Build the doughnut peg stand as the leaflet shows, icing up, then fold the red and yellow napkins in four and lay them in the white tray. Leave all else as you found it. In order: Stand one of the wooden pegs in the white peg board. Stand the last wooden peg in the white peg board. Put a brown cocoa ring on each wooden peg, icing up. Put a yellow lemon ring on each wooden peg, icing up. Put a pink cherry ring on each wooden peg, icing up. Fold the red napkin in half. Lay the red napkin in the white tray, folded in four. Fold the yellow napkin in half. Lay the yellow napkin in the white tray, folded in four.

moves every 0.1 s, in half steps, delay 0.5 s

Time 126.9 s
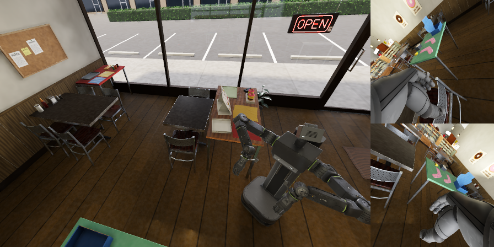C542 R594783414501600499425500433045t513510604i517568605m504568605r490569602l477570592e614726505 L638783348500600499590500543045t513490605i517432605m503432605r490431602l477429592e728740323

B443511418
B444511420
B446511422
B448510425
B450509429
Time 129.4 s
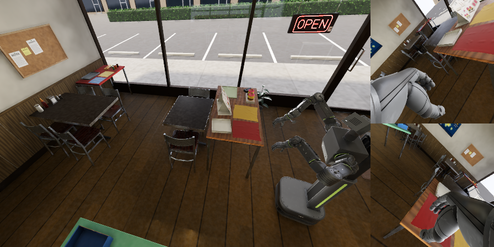C542 R719783533500600499404500526045t513510604i517568605m504568605r490569602l477570592e806726566 L687783460500600499585500448045t513490605i517432605m503432605r490431602l477429592e716740372

R502522512500502500500t500505500m500499500e496524512 L501522519500502500500t500496500m500501500
R504544526500504500500t500502500m500498500r500498500e498542522 L497544537500504500500t500498500m500502500l500502500
R502564540500506500500t500504500i500498500e499562530 L494564558500506500500t500497500i500502500
R503582552500508500500t500499500i501500500e501570532 L491584572500508500500t500500499i501500500
R503594557500508500500 L493592582500508500500
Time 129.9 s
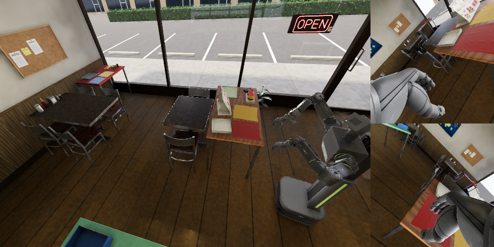C542 R719783533500600499404500526045t513510604i517568605m504568605r490569602l477570592e806726566 L687783460500600499585500448045t513490605i517432605m503432605r490431602l477429592e716740372

R503598559500508500500i500501500e506570526 L494598584503508501500t500501500i500499500
R503598559501508502500e507570523 L494598584503508501500
R505598558503510501500 L492598585503508501500
R503598559503510501500 L492598585503510501500
R504598561500510500500e502560512 L492600585501510502500
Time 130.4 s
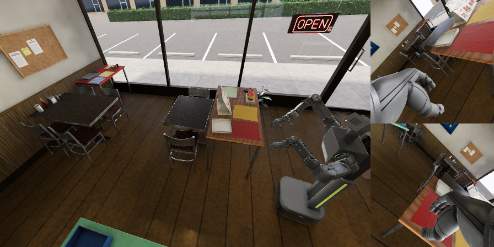C542 R719792539500600499404500529039t513514604i517565605m504566605r490567602l477568592e806735570 L686792468500600499584499445040t513486605i518435606m503434605r490433602l477432592e711742380

R503598559500508500500e502562510 L492600585501510502500e491558593
R504594556500508500500e498556507 L493596582502508499500e497556593
R505588552503508501500e495544504 L493588576503508501500
R505570541 L494568558
R504548526 L496548540
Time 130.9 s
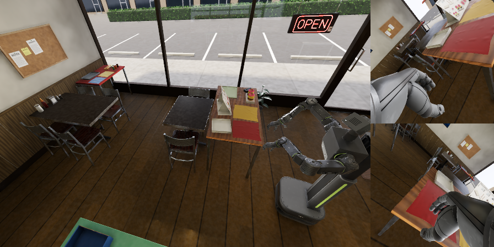C542 R719813551500600500406500535041t513513604i517566605m504566605r490567602l477568592e807748575 L684813486500600499580500441041t513487605i518434605m503434605r490433602l477432592e705752398

R501524513500502500500 L497524520
hold
hold
R501498497
hold
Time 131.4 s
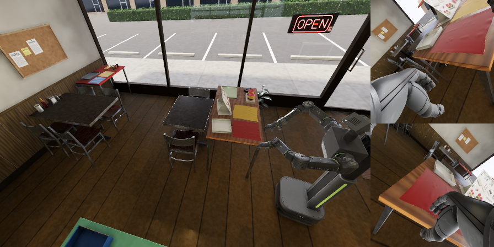C542 R720832563500600500409500541041t513513604i517566605m504566605r490567602l477568592e807759577 L682832503500600499577499436041t513487605i518434605m503434605r490433602l477432592e705763415

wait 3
R499496496 L500500496
hold
L500498496
L500498496
hold
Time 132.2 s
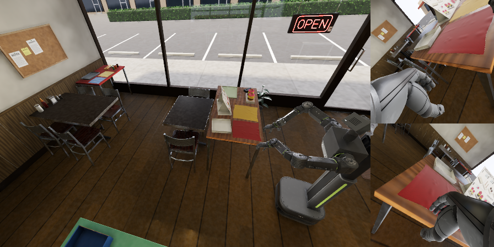C542 R720836565500600500409500541041t513513604i517566605m504566605r490567602l477568592e807760577 L682835505500600500576500435041t513487605i518434605m503434605r490433602l477432592e705765419

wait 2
B502496502
B504488506
B507478510
B510470514
B513462517
B515455521
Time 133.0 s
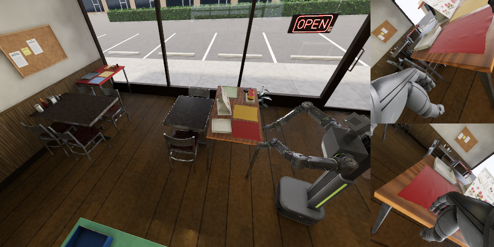C542 R719835565500600500409500541041t513513604i517566605m504566605r490567602l477568592e807760576 L682835505500600500576500435041t513487605i518434605m503434605r490433602l477432592e705765418

B518450524
B520445526
B521440528
B522437530
B523436530
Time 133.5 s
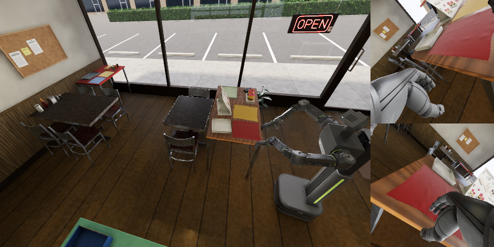C542 R716835574500600500407500538041t513513604i517566605m504566605r490567602l477568592e802760589 L680835512500600500579501439041t513487605i518434605m503434605r490433602l477432592e707765427

B523436530
B523436530
B522438530
B521442528
B519446525
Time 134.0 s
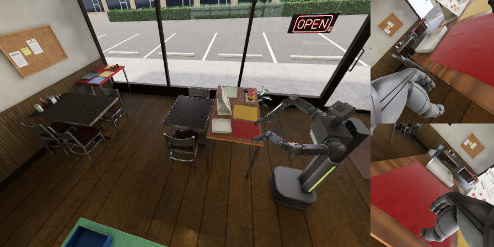C542 R705835595500600500404500528041t513513604i517566605m504566605r490567602l477568592e790760619 L676835530500600500585500447041t513487605i518434605m503434605r490433602l477432592e711765448

B517451523
B515457520
B512465517
B509473513
B506481509
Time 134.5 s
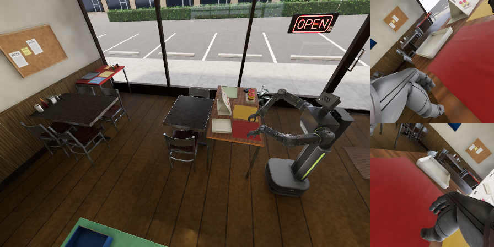C542 R691836617500600500402500517041t513513604i517566605m504566605r490567602l477568592e772760650 L669835550500600500590500456041t513487605i518434605m503434605r490433602l477432592e713765471

B504490505
hold
hold
hold
hold
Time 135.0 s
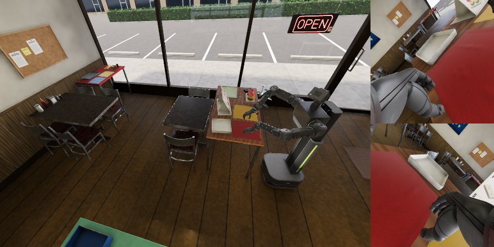C542 R680836631500600500401501510041t513513604i517566605m504566605r490567602l477568592e759760669 L663836562500600500593500463041t513487605i518434605m503434605r490433602l477432592e713765486

hold
hold
hold
hold
R503512497 L502512495
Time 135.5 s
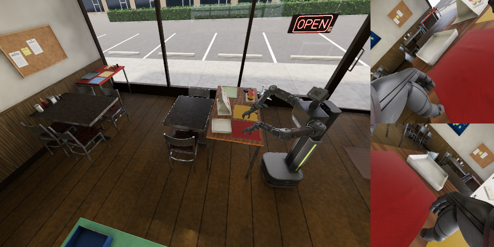C542 R679835631500600500400500510041t513513604i517566605m504566605r490567602l477568592e758760671 L662835562500600500593500464041t513487605i518434605m503434605r490433602l477432592e713765488

R505528496 L504528494
R507550495 L505550492
R509564495 L505564490500502500500
R507564495 L503566490
R505554496 L504556494
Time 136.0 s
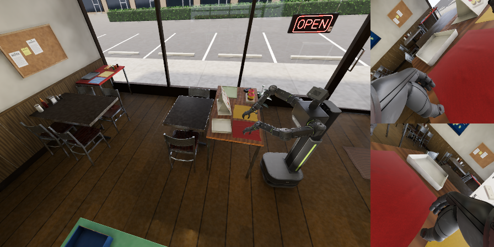C542 R679835632500600500400500510041t513513604i517566605m504566605r490567602l477568592e758760671 L662835563500600500593500464041t513487605i518434605m503434605r490433602l477432592e713765488

R503538497 L503540497
R504524499 L504524499
L501512497
R504510499
hold
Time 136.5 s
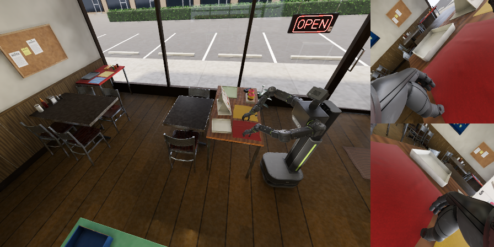C542 R680845631500600500400500510041t513513604i517566605m504566605r490567602l477568592e756765670 L663845562500600500593500463041t513487605i518434605m503434605r490433602l477432592e713772489

Lt500501500
Ri501499500
Rm500500501
Rt501498501 L501508497
R502506499 L501506497
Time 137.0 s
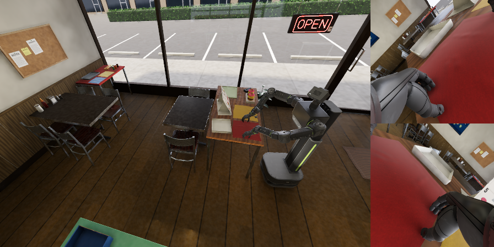C542 R680849631500600500400500510041t512514604i517567605m503566605r490567602l477568592e755767669 L663850561500600500593500463041t513487605i518434605m503434605r490433602l477432592e713775490

Le499496503
R502504499t501498500e497496499 L501504497m500499501
R502502499e494498496 Lt500501500
Re494498496
Rt501498500
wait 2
Rt500502500i499497500m500498500r500497500l500497500 Lt500498500i500503499m500502500r500503500l500503500
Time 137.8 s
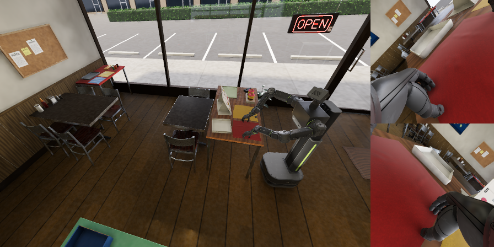C542 R680849631500600500400500510040t512513605i518566605m503566605r490567602l477568592e754767669 L663850561500600500593500463041t513487604i518434605m503434605r490433602l477432592e713774490

Rt500505500i499495500m500495500r500495500l500495500 Lt500495500i500505500m500505500r500505500l500505500
Li500505500r500505500l500505500
Rt500505500i500495500m500495500r500495500l500495500 L501502497i500504500m500505500r500505500l500505500
Rt500505500i500495500m500495500r500495500l500495500 Lt500496500i500505500m500505500r500505500l500505500
Rt500505500i500495500m500495500r500495500l500495500 Lt500496500i500505500r500505500l500505500
Rt500505500i500495500m500495500r500495500l500495500 Lt500495500i500504500m500505500r500505500l500505500
Rt500505500i500495500m500495500r500495500l500495500 Li500505500m500504500r500505500l500505500
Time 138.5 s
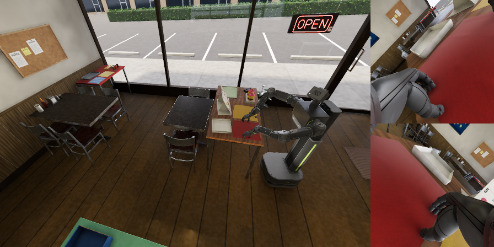C542 R680849631500600500400500510039t513512605i518564605m503564605r490564602l477566592e754767669 L663850561499600500593501463039t513487604i518436605m503436605r490436602l477434592e713774490

Rt500506500i500495500m500495500r500495500l500495500 Lt500495500i500505500m500505500r500505500l500505500
Rt500506500i500494500m500495500r500495500l501494500 Lt500495500i500505500m500505500r500505500l500505500
Rt500507500i500494500m500495500r500495500l501494500 Lt500494500i500505500m500505500r500505500l500505500
Rt500507500i500494500m500495500r500495500l500494500 Lt500494500i500505500m500505500r500505500l500505500
Rt500507500i500494500m500495500r500495500l500495500 Lt500493500i500505500m500505500r500506500l500505500
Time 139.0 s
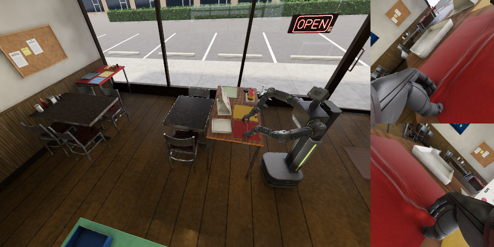C542 R680849631500600500400500510027t513517605i518557605m504556605r490557602l476558592e754767669 L663850561500600500593500463028t512483604i518443605m504443605r490443602l477442592e713774490

Rt500508499i500494500m500495500r500495500l500495500 Lt500493500i500506500m500505500r500506500l500505500
Rt500508499i500493499m500495500r500495500l500494500 Lt500493500i500506500m500505500r500506500l500505500
Rt500508499i500493498m500494499r500495500l500494500 Lt501493499i500506499m500505500r500506500l501505500
Rt500507500i500494498m500494500r500495500l500495500 Lt501492499i500507498m500505500r500506500l501505500
Rt500502499m500494499r500495500 Lt501496499i500506498m500505500l501505500
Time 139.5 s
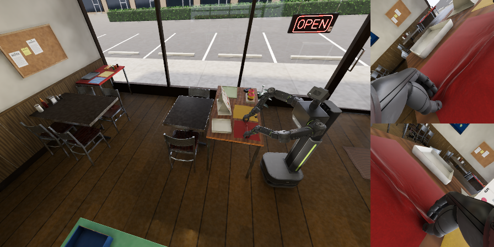C542 R680849631500600500400500510013t512523605i518549606m504549605r490549602l477550592e754766669 L663850561500600500593500463016t512478605i518450605m504450605r490451602l477450592e713774490

Rt501505498i499498499m500498499 Lm500506499l500503500
Rt501511497i499495498m500497498 Lm500501499
Rt501515496i499494498m500497498 Lt500492498i499499500m500501499
Lt500487496i499501499m500502498
Lt501486496i499502499m500503498
